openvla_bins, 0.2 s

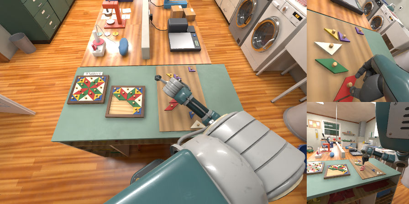R 143 -41 753, 1 50 87, 64 -66 38, 11, tips 15 28 125, 15 66 126, 7 44 74, -10 41 66, -21 39 59. Base. Head -32 60. Camera 695, 0 -49 -87

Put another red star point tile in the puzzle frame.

128 132 134 128 128 128 30 128 128 128 128 128 128 128 128 128 128 128 128 128 128 128 128 128 128 128 128
